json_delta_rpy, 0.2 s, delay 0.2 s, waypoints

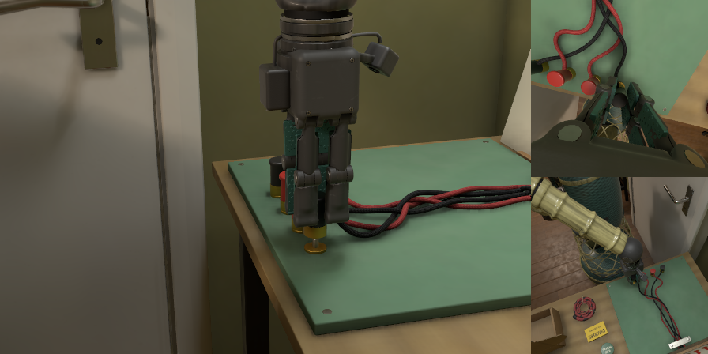R 599 -15 52, 0 -1 -100, -9 -100 1, 19. Camera 354 -621 323, 29 89 -36, 95 -31 -2

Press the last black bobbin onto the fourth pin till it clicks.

{"arm": {"position": {"x": 0.8, "y": 0.7, "z": -10.0}, "rotation": {"roll": 0.0, "pitch": 0.0, "yaw": 0.6}, "grip": 0.07}}
